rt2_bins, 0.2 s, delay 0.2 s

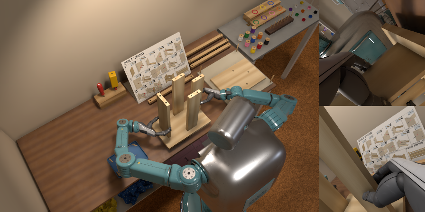R 441 -114 981, -1 96 -28, 100 0 -3, 11, tips 14 33 124, 19 60 125, 6 60 125. L 442 123 978, 0 -100 -1, 100 0 -4, 84, tips 19 1 125, 22 -99 126, 5 -98 125. Base. Camera -158 535 2397, 43 -28 -86, -57 -82 -2

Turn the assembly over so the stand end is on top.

0 133 129 136 128 158 128 254 128 128 128 128 128 128 128 128 128 132 129 136 129 157 128 70 128 128 128 128 128 128 128 128 128 128 128 128
